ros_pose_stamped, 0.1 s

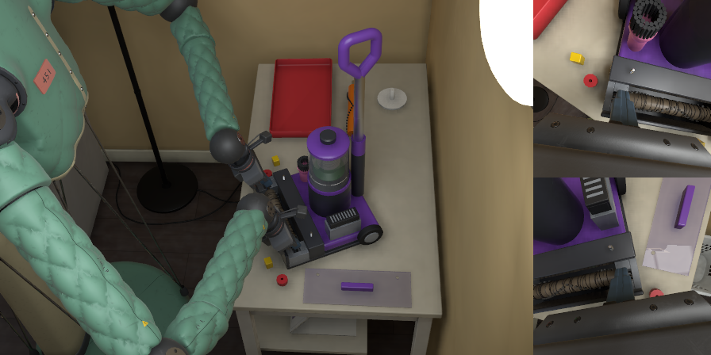R 624 -81 66, 40 14 -91, 34 -94 0, 0. L 552 119 70, 40 15 -91, 34 -94 0, 0. Base. Camera 692 -1118 1652, -7 62 -78, 100 1 -8
right_pose: {position: {x: 0.6243, y: -0.0813, z: 0.0659}, orientation: {x: -0.962, y: -0.169, z: -0.212, w: 0.038}}
right_gripper: {position: 0.0000}
left_pose: {position: {x: 0.5523, y: 0.1194, z: 0.0697}, orientation: {x: -0.961, y: -0.170, z: -0.214, w: 0.038}}
left_gripper: {position: 0.0000}
base: {forward: 0.0000, left: 0.0000, turn_left: 0.000}

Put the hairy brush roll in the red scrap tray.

right_pose: {position: {x: 0.6230, y: -0.0781, z: 0.0651}, orientation: {x: -0.962, y: -0.169, z: -0.212, w: 0.038}}
left_pose: {position: {x: 0.5530, y: 0.1152, z: 0.0654}, orientation: {x: -0.961, y: -0.170, z: -0.214, w: 0.037}}
base: {forward: 0.0001, left: 0.0000, turn_left: 0.000}
